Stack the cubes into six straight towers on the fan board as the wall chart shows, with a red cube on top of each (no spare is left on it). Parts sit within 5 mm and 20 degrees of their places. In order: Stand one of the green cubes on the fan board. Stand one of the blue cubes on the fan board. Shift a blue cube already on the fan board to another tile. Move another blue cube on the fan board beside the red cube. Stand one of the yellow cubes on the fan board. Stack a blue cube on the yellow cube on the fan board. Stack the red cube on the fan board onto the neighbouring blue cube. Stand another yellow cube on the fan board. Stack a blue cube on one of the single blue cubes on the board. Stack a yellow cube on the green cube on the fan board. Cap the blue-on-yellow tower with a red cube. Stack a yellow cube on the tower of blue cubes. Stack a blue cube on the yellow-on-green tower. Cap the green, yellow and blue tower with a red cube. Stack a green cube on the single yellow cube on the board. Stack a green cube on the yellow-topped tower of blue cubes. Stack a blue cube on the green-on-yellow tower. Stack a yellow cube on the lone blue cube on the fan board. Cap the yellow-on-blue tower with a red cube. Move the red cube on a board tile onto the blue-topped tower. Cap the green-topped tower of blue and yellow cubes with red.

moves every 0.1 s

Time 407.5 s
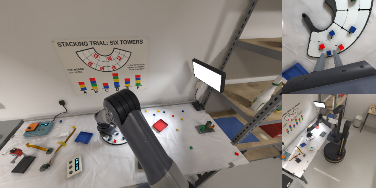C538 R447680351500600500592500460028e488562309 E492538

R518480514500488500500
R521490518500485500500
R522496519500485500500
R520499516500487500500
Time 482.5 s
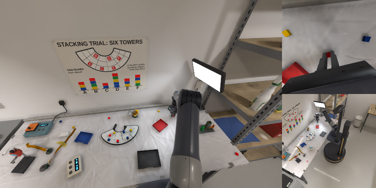C538 R574688406500600500593500536014e557582339 E492538

R500493499
R497487497
R487482491500499500500
R475480485500498500500
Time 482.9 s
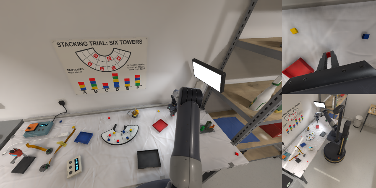C538 R570683403500600500593500537014e555577337 E492538

R464482479500497500500
R459487476500497500500
R456489474500497500500
R456490474500497500500
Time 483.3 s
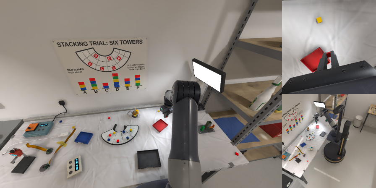C538 R552677393501600501591499541014e546565330 E492538

R455491474500497501500
R456492474499497501500
R457493474499497500500
R456494474500497500500
